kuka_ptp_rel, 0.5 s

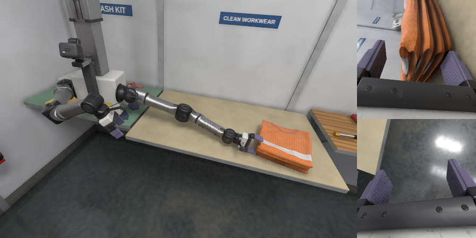R joints 92 -23 -59 58 -91 88 153, 434 309 1021, -16 50 -85, 95 32 0, 94. L joints 17 78 -14 25 -19 -17 13, 259 1063 864, 21 97 -9, -2 -9 -100, 94. Torso joints 146. Base. Camera 1073 648 1555, -82 -7 -57, -12 99 5

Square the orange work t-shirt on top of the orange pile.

L: PTP_REL {A1 -14.11, A2 3.63, A3 2.11, A4 6.67, A5 8.23, A6 -4.36, A7 4.05}
L: GRIP(94.0)
